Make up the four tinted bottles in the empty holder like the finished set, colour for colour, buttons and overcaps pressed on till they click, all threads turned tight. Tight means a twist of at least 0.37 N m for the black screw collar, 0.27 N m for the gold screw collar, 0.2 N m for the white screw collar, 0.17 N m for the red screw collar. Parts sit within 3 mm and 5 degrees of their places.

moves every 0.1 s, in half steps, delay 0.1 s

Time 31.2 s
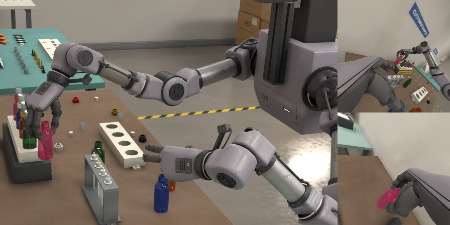C521 R422647589500600500438500422034t515522624i523571625m505571625r488541557l473539552e505627636 L509639540491534594600500509096t515512623i526395624m505394625r489460566l473462560e607666511

R501480501
R500494500m500493498r500501499l500501499
hold
R500500500
B499500500
B491498500
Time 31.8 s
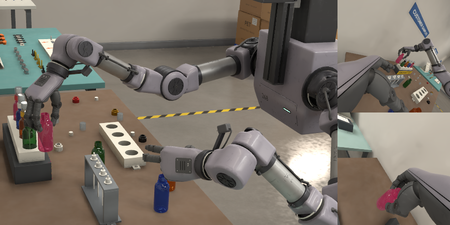C521 R422644589500600500438500422034t516522624i523571625m505571625r488542556l472540551e505625636 L509639540491534594600500509096t515512623i526395624m505394625r489460566l473462560e607666511

B477494500
B462490501
B453489501
B449488501
B455489500
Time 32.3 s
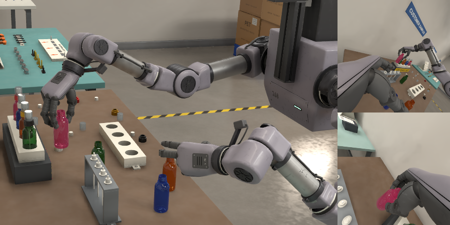C521 R434644597500600500438500422034t516522624i523571625m505571625r488542556l472540551e517625644 L521639549491534594600500509096t515512623i526395624m505394625r489460566l473462560e619666520

B467492500
B484496500
hold
hold
hold
